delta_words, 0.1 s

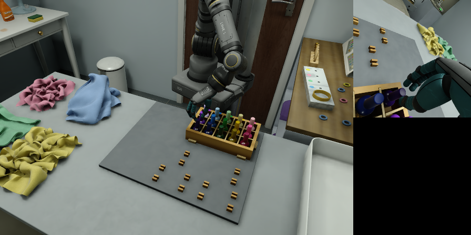R 84 548 674, -4 100 0, -96 -3 -26, 17, tips 12 25 105, 21 53 106, 6 56 106. Base. Camera 1439, 1 64 77, 100 -1 0

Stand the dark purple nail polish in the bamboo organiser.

R right 5 up 44 away 11 tipaway 0 open 10t500495500i500505500m500503500 B500500500
